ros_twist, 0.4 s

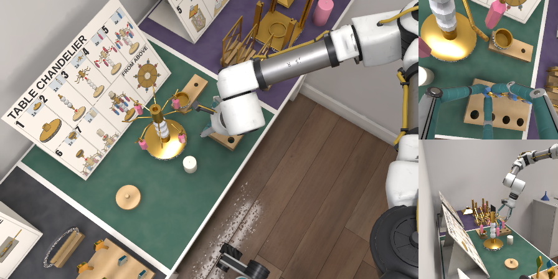R 438 -400 92, 34 -18 -92, -28 -96 9, 13, tips 0 -13 199, 11 7 199, -12 6 199. Base. Camera 227 -51 1078, 19 -28 -94, -84 -54 -1

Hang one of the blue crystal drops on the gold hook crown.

twist: {linear: {x: 0.012, y: 0.010, z: 0.110}, angular: {x: 0.01, y: 0.17, z: 0.99}}
gripper: {position: 0.000}
thumb: {thumb_x: 0.000, thumb_y: 0.000, thumb_z: 0.000}
index: {index_x: 0.002, index_y: -0.002, index_z: 0.000}
middle: {middle_x: 0.000, middle_y: 0.000, middle_z: 0.000}
cmd_vel: {linear: {x: 0.000, y: 0.000}, angular: {z: 0.000}}
